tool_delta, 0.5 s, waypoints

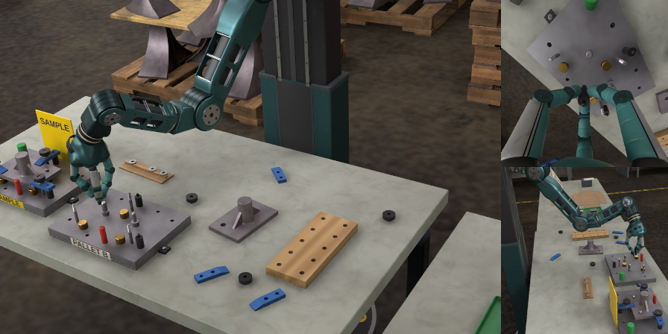R -442 951 1491, 0 100 0, 98 0 -21, 13, tips 0 -15 152, 12 7 152, -13 8 152. Base. Camera 1080, -4 52 85, 100 8 0

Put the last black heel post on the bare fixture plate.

R520398519501500516487t500508496i490494494m511494494
